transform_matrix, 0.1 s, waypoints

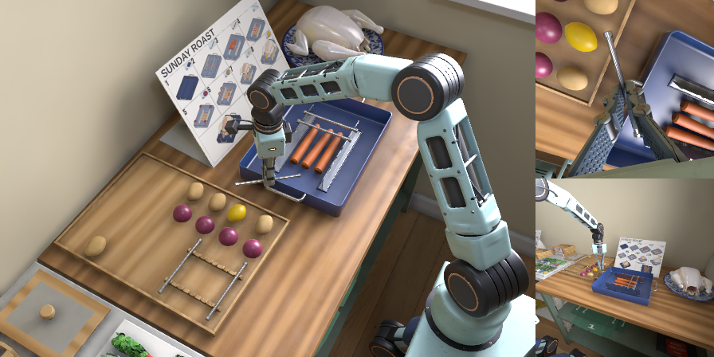R 549 -139 96, 0 0 -100, 64 -77 0, 6. Base. Camera 130 609 1148, 31 -55 -78, -87 -49 0
matrix: 0.772 0.635 0.001 0.549 0.635 -0.772 -0.001 -0.139 0.000 0.002 -1.000 0.096; gripper: 0.006
base: 0.000 0.000 0.000

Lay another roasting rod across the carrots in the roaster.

matrix: 0.827 0.562 0.002 0.544 0.562 -0.827 -0.001 -0.168 0.001 0.002 -1.000 0.097; gripper: 0.000
